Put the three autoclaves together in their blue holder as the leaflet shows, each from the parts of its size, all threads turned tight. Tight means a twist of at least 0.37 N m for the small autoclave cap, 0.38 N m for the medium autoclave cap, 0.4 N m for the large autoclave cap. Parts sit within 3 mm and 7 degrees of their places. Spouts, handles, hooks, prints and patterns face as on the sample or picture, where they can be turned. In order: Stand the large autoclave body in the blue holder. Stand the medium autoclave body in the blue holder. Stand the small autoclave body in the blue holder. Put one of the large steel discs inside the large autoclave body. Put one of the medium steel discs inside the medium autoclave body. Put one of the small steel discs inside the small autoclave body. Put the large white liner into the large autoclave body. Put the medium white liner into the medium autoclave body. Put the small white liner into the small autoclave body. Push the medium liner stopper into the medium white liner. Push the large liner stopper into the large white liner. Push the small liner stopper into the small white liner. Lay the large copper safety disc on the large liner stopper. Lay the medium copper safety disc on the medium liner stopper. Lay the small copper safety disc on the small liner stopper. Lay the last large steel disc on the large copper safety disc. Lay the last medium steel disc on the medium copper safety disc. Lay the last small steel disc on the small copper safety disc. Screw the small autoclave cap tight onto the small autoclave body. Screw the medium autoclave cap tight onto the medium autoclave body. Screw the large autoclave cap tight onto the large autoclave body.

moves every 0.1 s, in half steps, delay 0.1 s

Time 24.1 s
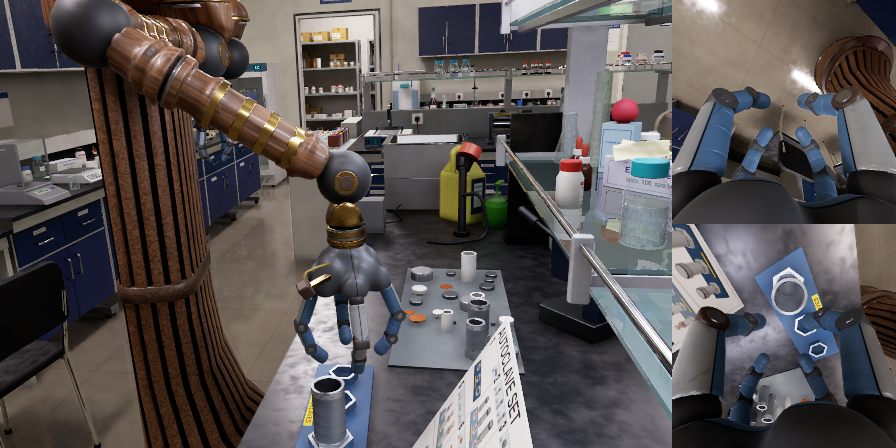C516 R504612461500600500480500598076t500452679i548500679m500548679r452500679e417485460 L377581789500600500592500461059t500540679i539500678m500461678r461500678e323552711

R572502576500492500500e569508499
R570504577500492500500e571514502
R571504575500492500500e575514504 Le497498500
R571502575500492500500e575516507
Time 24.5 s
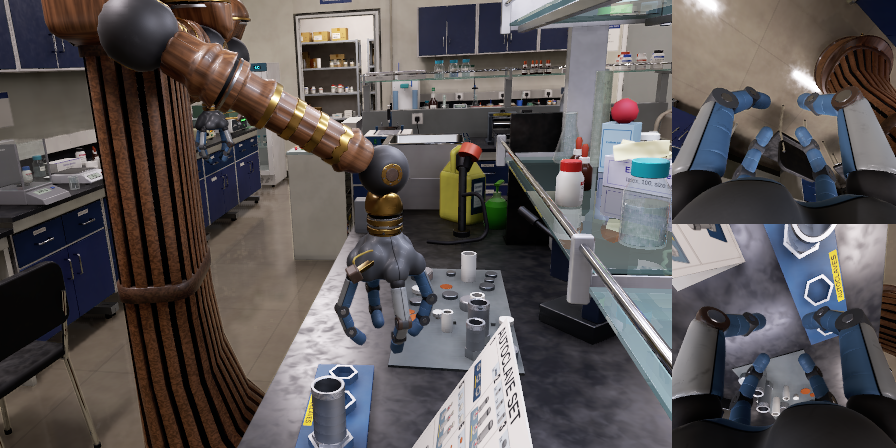C516 R520613478500600500474500597076t500452679i548500679m500548679r452500679e434487461 L378582789500600500592500461059t500540679i539500678m500461678r461500678e323552712

R571502575500492500500e581516512
R570506577500492500500e581518515
R572504576502490499500e578520517
R571502575502490499500e578516521
